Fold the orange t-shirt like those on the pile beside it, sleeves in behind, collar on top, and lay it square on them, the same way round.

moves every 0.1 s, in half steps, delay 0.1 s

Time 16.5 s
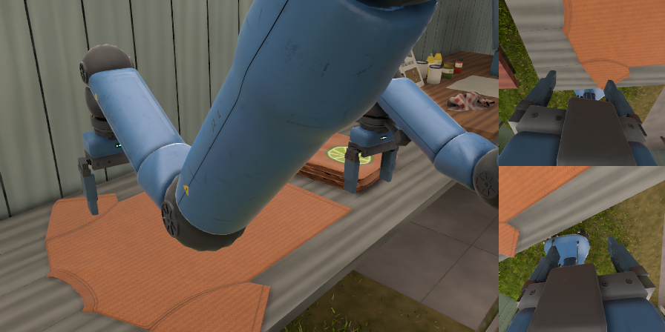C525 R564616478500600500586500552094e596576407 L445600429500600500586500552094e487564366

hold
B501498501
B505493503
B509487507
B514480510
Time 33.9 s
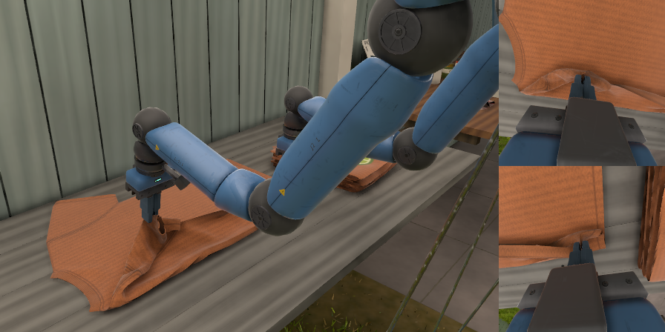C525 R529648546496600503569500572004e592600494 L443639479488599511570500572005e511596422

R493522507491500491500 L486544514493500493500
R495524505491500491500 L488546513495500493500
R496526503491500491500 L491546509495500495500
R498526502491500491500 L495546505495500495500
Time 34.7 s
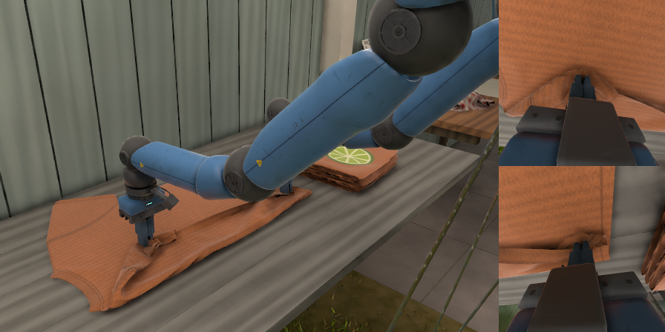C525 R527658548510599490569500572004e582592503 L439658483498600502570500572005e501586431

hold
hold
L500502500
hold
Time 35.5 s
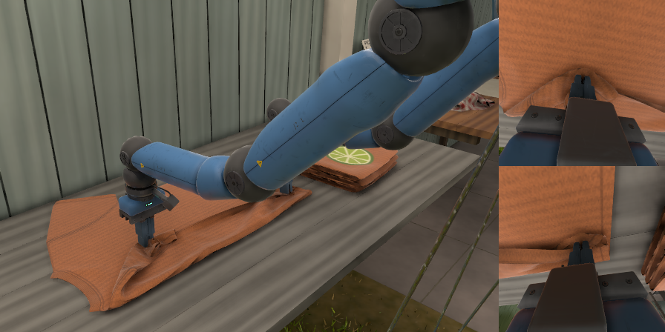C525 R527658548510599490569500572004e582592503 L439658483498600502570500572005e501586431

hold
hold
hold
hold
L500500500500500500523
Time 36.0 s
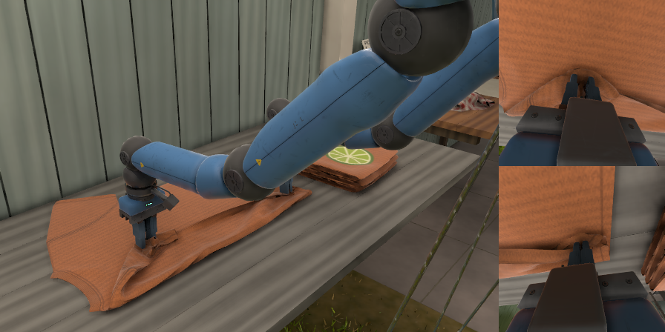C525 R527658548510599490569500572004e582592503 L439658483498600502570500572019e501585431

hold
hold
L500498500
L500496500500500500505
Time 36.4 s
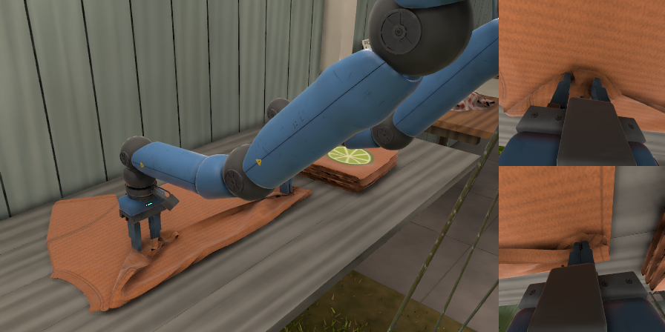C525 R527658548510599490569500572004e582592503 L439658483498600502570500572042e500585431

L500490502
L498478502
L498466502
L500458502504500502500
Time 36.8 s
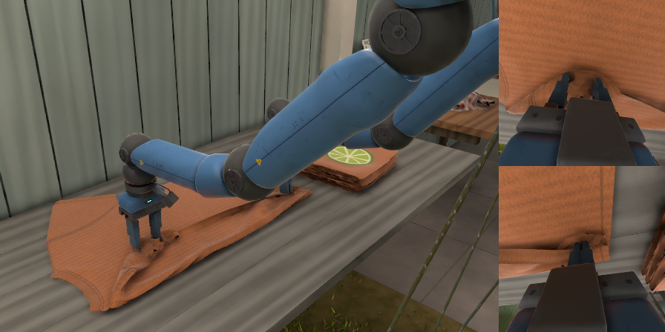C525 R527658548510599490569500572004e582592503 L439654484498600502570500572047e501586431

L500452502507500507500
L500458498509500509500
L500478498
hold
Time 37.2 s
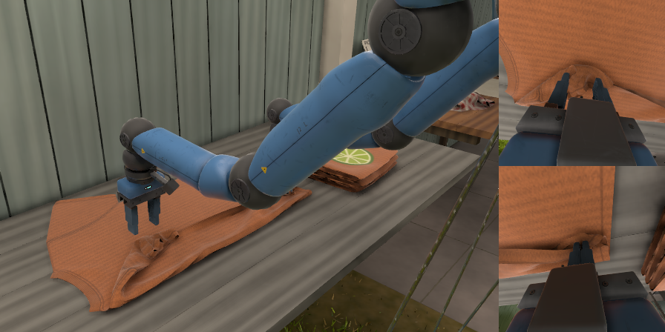C525 R527658548510599490569500572004e582592503 L439645484493600507570500572047e504590428

L500500502
hold
L500500498502500502500
L505502493507500507500
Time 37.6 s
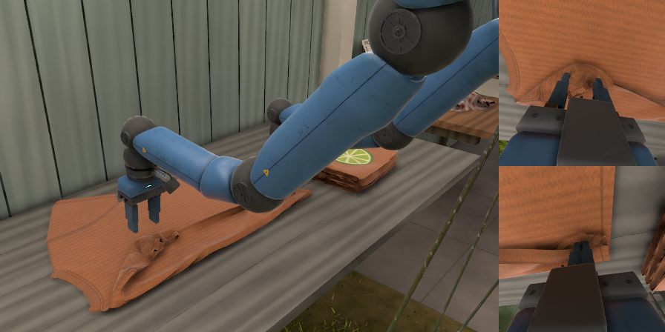C525 R527658548510599490569500572004e582592503 L439645484493600507570500572047e504589428

L508504487513500512500
L510504481516500516500
L511504479518500518500
L513506477520500521500
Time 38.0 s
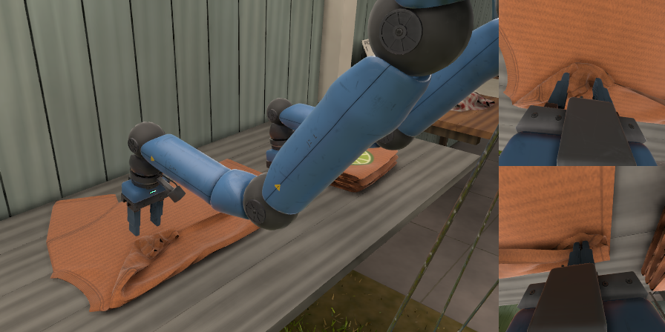C525 R527658548510599490569500572004e582592503 L441646481483597517570500572047e514598419

L513506477520500521500
L513506475520500521500
L513506477520500521500
L513506477520500521500
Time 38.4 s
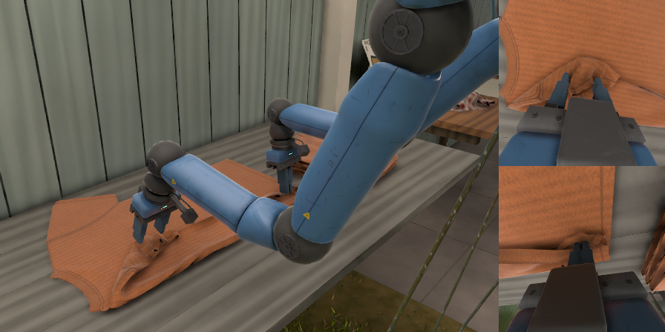C525 R527658548510599490569500572004e582592503 L443647475468590531570500572047e526606408

L511504479518500518500
L510502483514500516500
L507504489511500511500
L503512494
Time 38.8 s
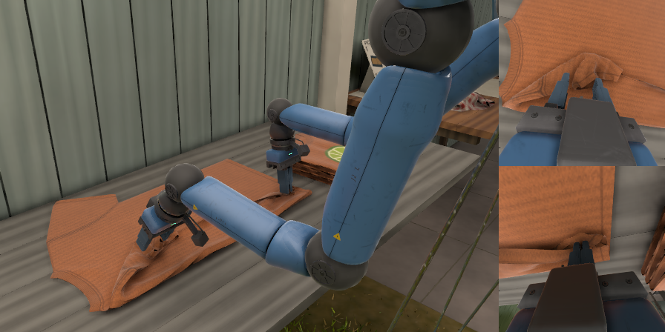C525 R527658548510599490569500572004e582592503 L446648471457580541570500572047e536609400

L498520500
L498524504
L498524504
L498524502
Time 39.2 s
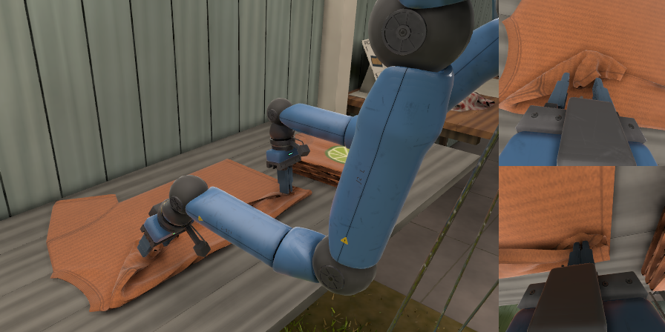C525 R527658548510599490569500572004e582592503 L446652471456579542570500572047e536609400

L500518500
L500508500
hold
hold
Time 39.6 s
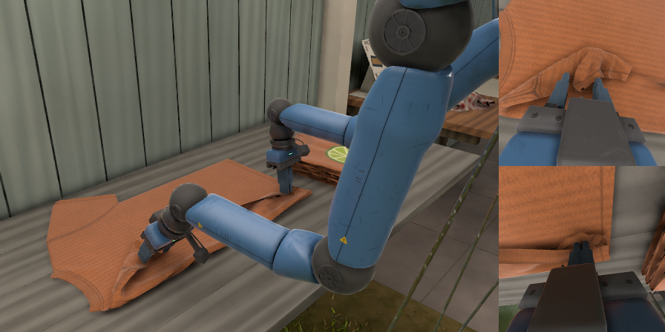C525 R527658548510599490569500572004e582592503 L445656471456579542570500572047e536609400

L500498500500500500491
L500496500500500500490
L500496500500500500490
L500498500500500500490
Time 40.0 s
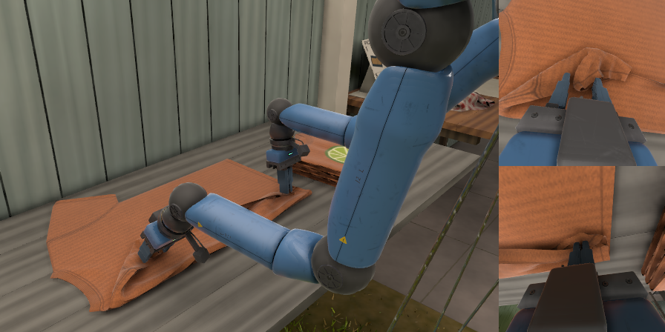C525 R527658548510599490569500572004e582592503 L445655472456579542570500572037e536609400

L500500500500500500490
hold
hold
L502500500500500500490
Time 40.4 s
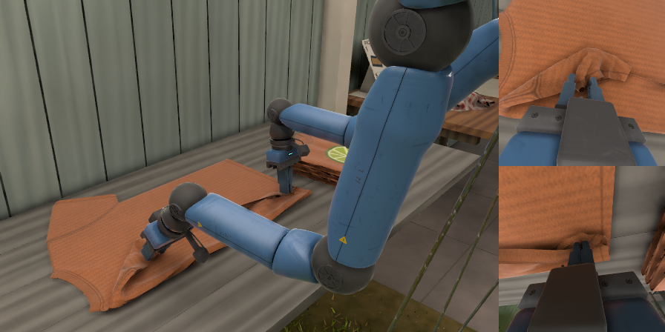C525 R527658548510599490569500572004e582592503 L445655472456579542570500572027e536609400

L502500500500500500490
hold
hold
L500500500500500500492
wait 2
L500498500
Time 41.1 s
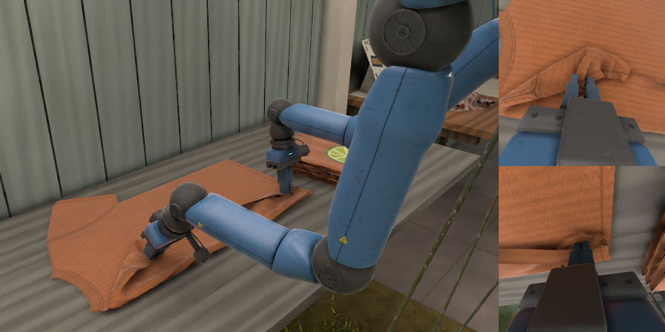C525 R527658548510599490569500572004e582592503 L445655472456579542570500572013e536609400

hold
hold
L500500500500500500495
hold
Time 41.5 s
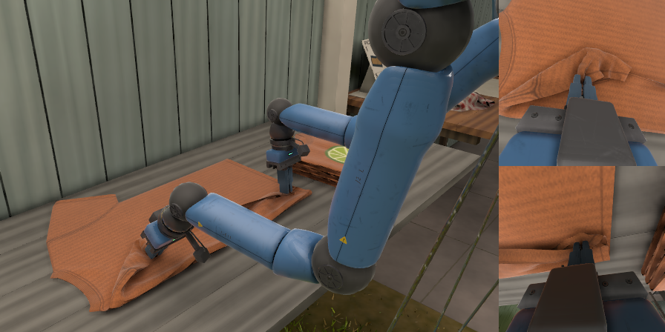C525 R527658548510599490569500572004e582592503 L445655472456579542570500572003e536609400

hold
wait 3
R502494498 L502484496
R504488497 L503468492
R507484495 L505462489498500498500
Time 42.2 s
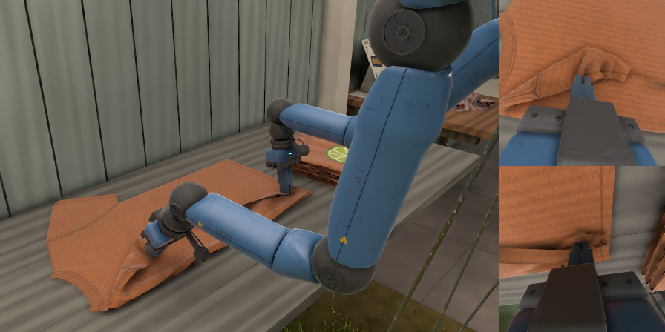C525 R527657548510599491569500572004e583593502 L446653471456579542570500572003e536609400

R509484493 L507460489
R509484493 L509458489498500498500
R509484491 L510458487496498498500
R509484491 L510454485497498496500
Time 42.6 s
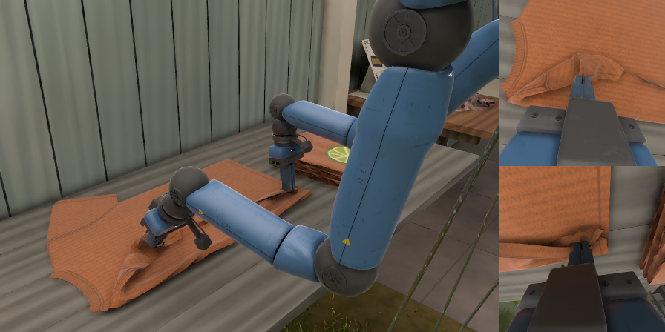C525 R529654547510599490569500572004e584594501 L447645469457580542570500572003e537609399

R509484489 L514450484497500496500
R514484488 L516446482497502496500
R516484486 L517444480495500495500
R516484486 L517446480495500495500
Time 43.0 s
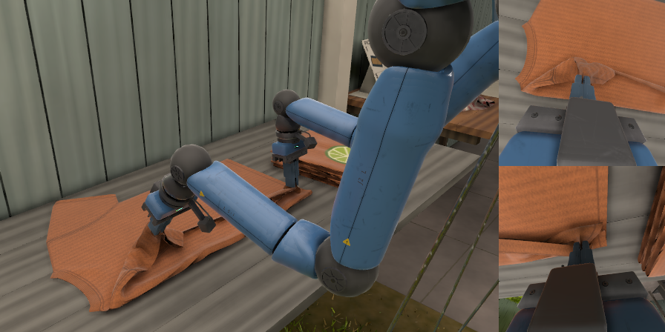C525 R531650544510599491569500572004e587596499 L450634465460583539570500572003e537609399

R514486486 L519450480497500496500
R514488486 L518456482497500496500
R514490486 L516460484495500495500
R514492486502500500500 L514464486495500495500
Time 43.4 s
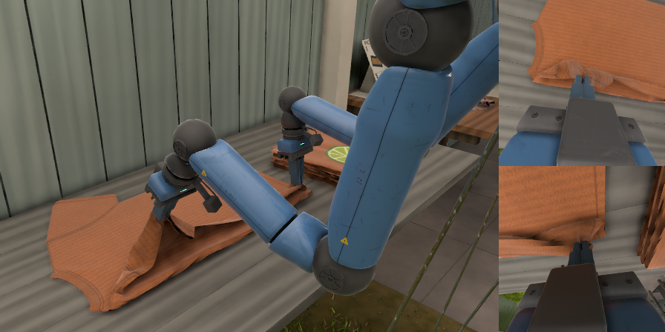C525 R534647541509599491569500572004e590599496 L454623461462585536570500572003e535609400

R512492487504500502500 L514466486497500496500
R514494486 L514470486497500496500
R514494488502500502500 L514474488497500496500
R509496493 L507484493496500498500
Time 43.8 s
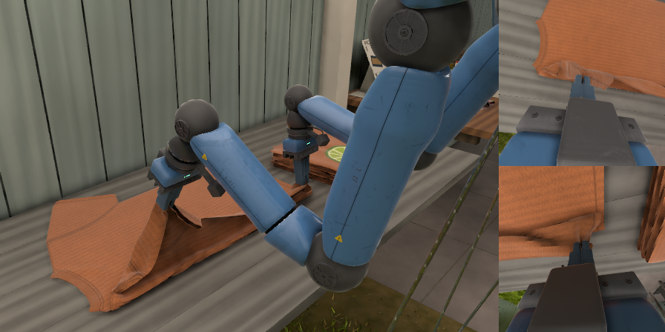C525 R537646538508599492569500572004e594602492 L458615457466588533570500572003e533608401

R502498498 L502494498
hold
hold
hold
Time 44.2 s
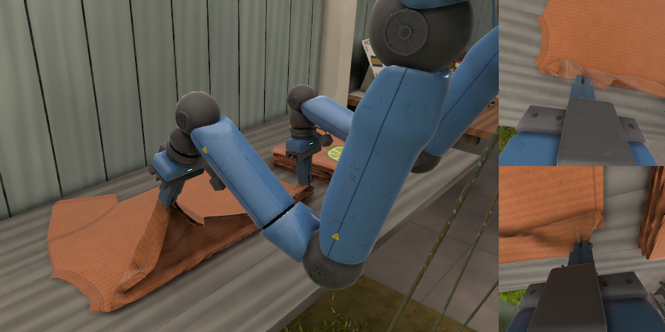C525 R538645537508599493569500572004e594602492 L458614457466589532570500572003e532608402

hold
hold
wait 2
R509496493502500502500 L509492489
R518494486503500504500 L519484476
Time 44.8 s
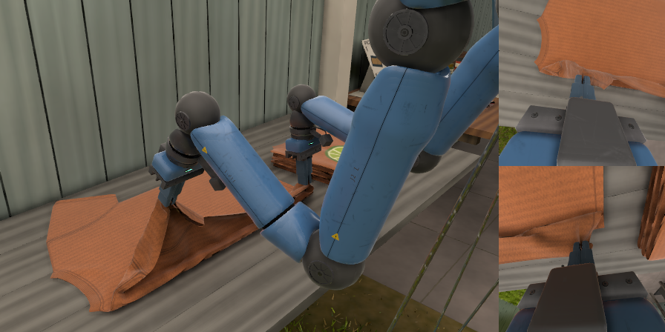C525 R538645537508599493569500572004e595602491 L458614457466589532570500572003e533608401

R522494485503500504500 L526484471
R522494485503500504500 L526486473
R520498486503500504500 L521488476
R518500486504500502500 L519494478
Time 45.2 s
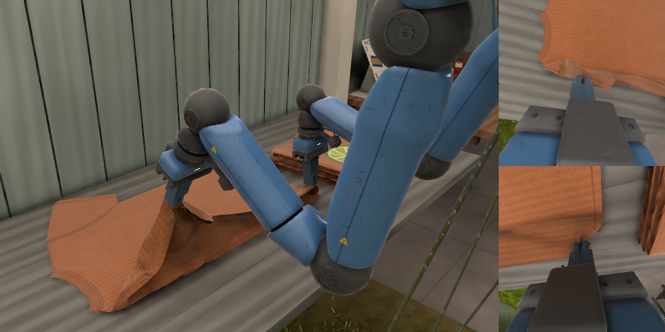C525 R543644534504600496569500572004e601605487 L464610451466588532570500572003e536609399

R516500488504500502500 L519496480
R516500486504500502500 L519496480
R518502486503500504500 L519496480
R516504488503500504500 L516498482
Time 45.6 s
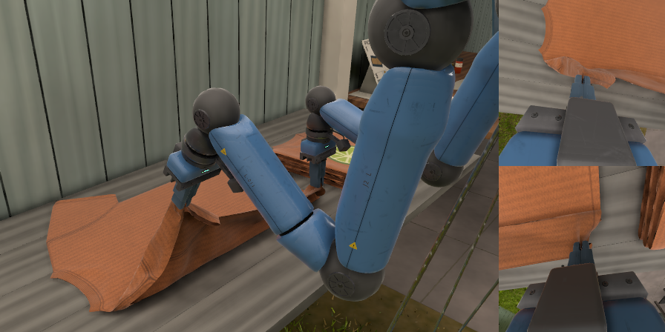C525 R546644531502600499569500572004e606607482 L468609446466588532570500572003e540609396

R509502493 L510498487
hold
hold
hold
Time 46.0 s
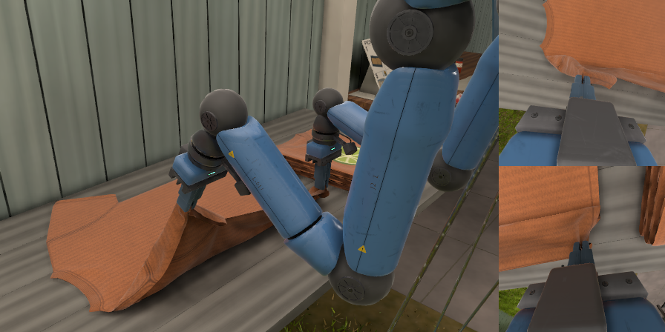C525 R548644530500600500569500572004e608608481 L469609444466588532570500572003e541610395

hold
L502500500
hold
hold
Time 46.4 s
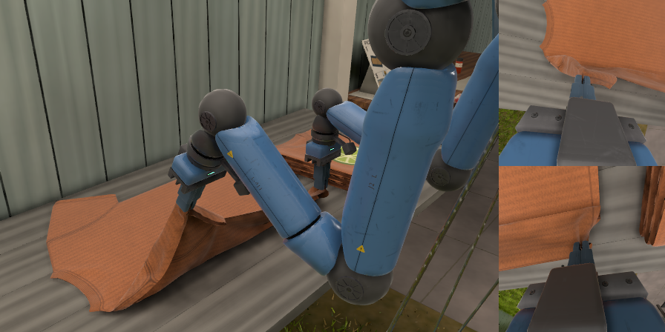C525 R548645530500600500569500572004e608608481 L469609444466589532570500572003e541610395

hold
hold
hold
hold
hold
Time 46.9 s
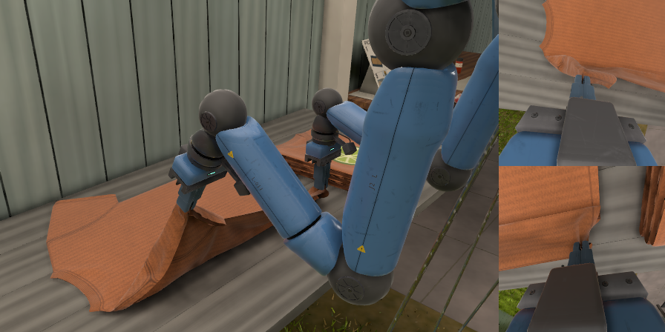C525 R548645530500600500569500572004e608608481 L469609444466589532570500572003e541610395

R496502503 L491504507
R491506509498500498500 L482510516498500498500
R488506513497500496500 L477516521
R486506514497500496500 L477518523498500498500
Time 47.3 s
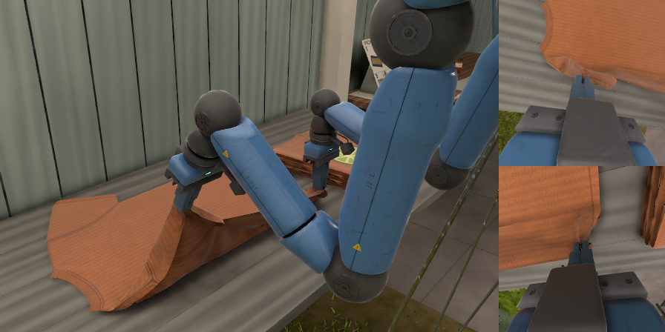C525 R546646531502600498569500572004e605607483 L466611447467589531570500572003e539609397

R488506513497500496500 L477518523496500498500
R488504513497500496500 L477518523497500496500
R488504513495500495500 L477520523497500496500
R488506515495500495500 L475524525495498495500
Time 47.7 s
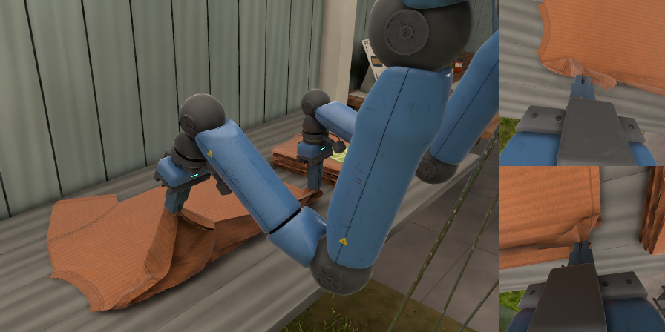C525 R544647534505600495569500572004e601605487 L461616452470591529570500572003e534608400

R488508515495500495500 L472526527495498495500
R486508514495500495500 L470528529495500493500
R486506514495500495500 L470530530493502493500
R486506514495500493500 L468532530493500493500
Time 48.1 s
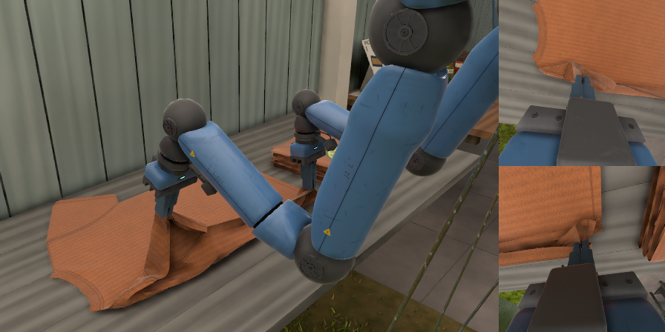C525 R541649537509599491569500572004e596602492 L454622459475594524570500572003e527606406

R486508514495500493500 L468534528493500493500
R488508513495500493500 L470534529493500493500
R489508511493500493500 L470534529493500493500
R489508511493500493500 L472536529493500493500
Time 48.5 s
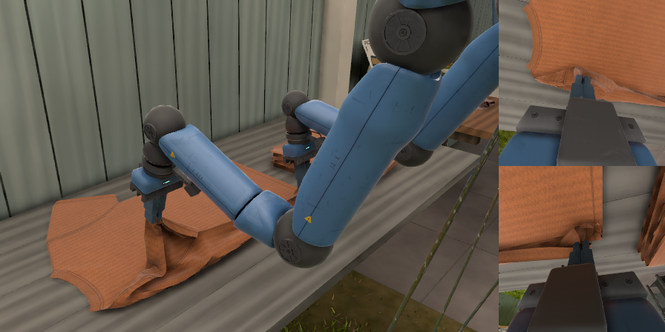C525 R538651540515598486569500572004e590598497 L447630465480596518570500572003e520603411

R488508513495500493500 L470538530493500491500
R488510513495500493500 L470538529493500491500
R489510511493500495500 L470538527493500493500
R489510511493500495500 L472538527493500493500
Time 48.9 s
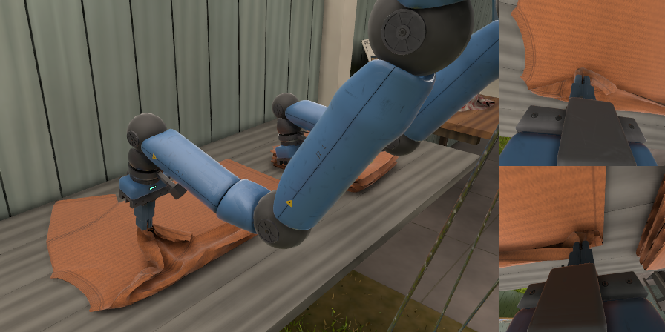C525 R535653543519596481569500572004e585595501 L442638471486598513570500572003e513599416

R489510511495500493500 L474538527493500493500
R491508511495500493500 L475538525493500495500
R491508509493500493500 L475538525495500495500
R491510509493500493500 L475536525495500493500
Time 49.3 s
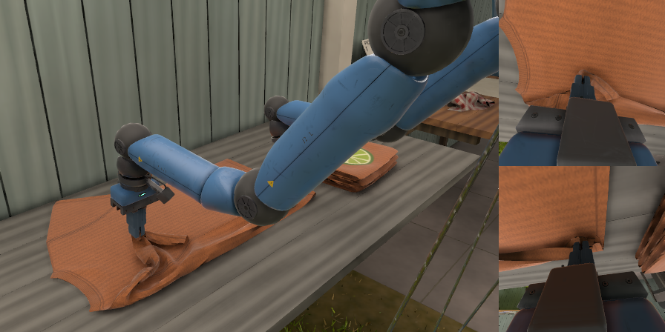C525 R533655545525594476569500572004e578587508 L435648478492599507570500572003e503591425

R491510509493500493500 L477536523495500493500
R491508509495500493500 L479534520495500495500
L489522511496500498500
hold
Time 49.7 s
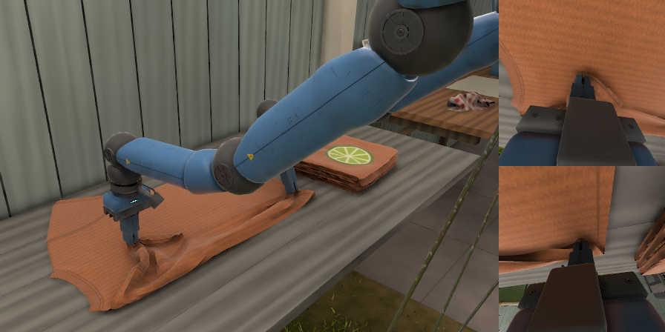C525 R531657547529591472569500572004e572579513 L431655482496600503570500572003e496582431

R502502498
hold
R500500500
hold
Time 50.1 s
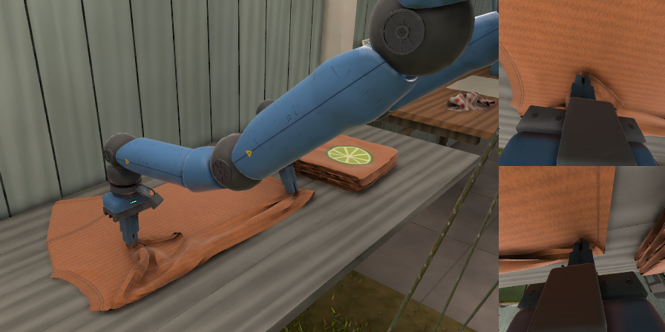C525 R531657547529592472569500572004e572579513 L431655482496600503570500572003e495581432

hold
hold
hold
hold
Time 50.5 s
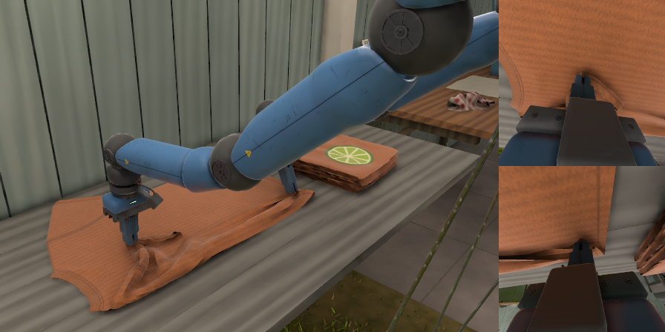C525 R531657547529592472569500572004e571579513 L431655482496600503570500572003e495581432

hold
hold
R500500502 L495502507
R500498504 L492504513
R501498506 L492504515
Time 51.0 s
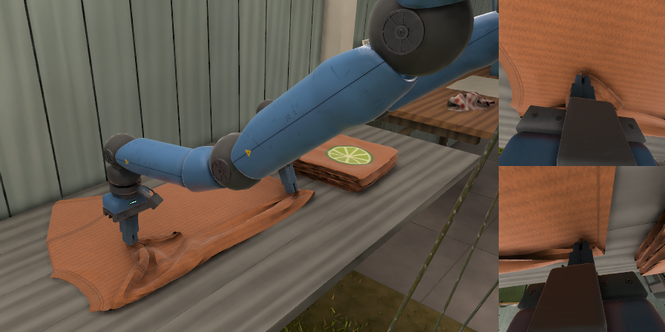C525 R531657547529592472569500572004e571578513 L430655482496600503570500572003e494580433

R501498508500500500515 L492504513500500500515
R499498508
R501498508500500500533 L500500502500500500534
R505498511
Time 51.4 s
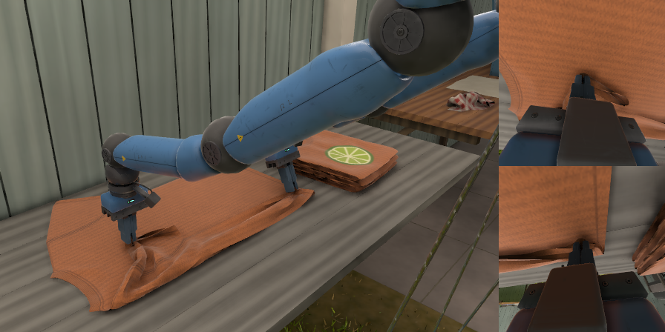C525 R531657548529591472569500572012e571576515 L429656485496600503570500572003e491575436

R506498513500500500516 L500498500500500500525
R504492517 L500492500
R500488516 L500486500
R492482513505500507500 L498478502504500502500
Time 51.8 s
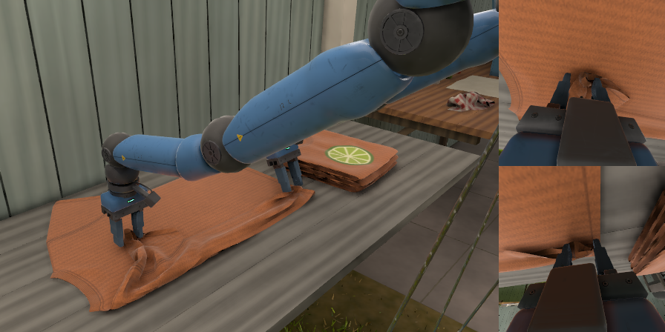C525 R532656552529591472570500572043e569573518 L429655485496600503570500572042e492575435

R489478511511500511500 L496466503507500507500
R489474509516500516500 L496458503509500509500
R485466510518500518500 L493452505511500509500
R484462512520500521500 L491452507511500511500
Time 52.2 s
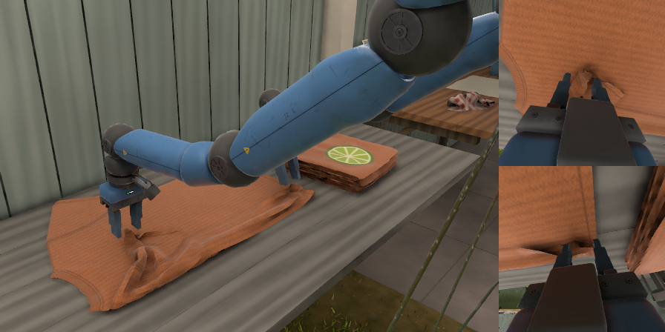C525 R529651555520596481570500572043e576584512 L427648486491599509570500572042e496582431

R482462514521500523500 L491454507510500513500
R482462514522500521500 L493460507513500512500
R480460516522500521500 L491466507513500512500
R480460514522500521500 L491472507511500511500
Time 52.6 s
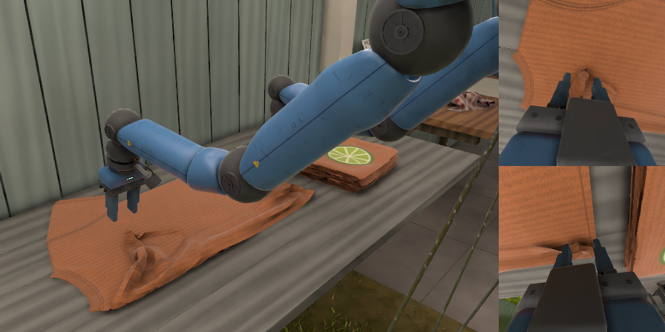C525 R526643557506600494570500572043e581590507 L426639487483597516570500572042e499586429

R484464512520500521500 L493478505511500511500
R486468512516500518500 L493482505509500509500
R489474511512500514500 L495488505507500507500
R493486505507500507500 L498494504505500505500
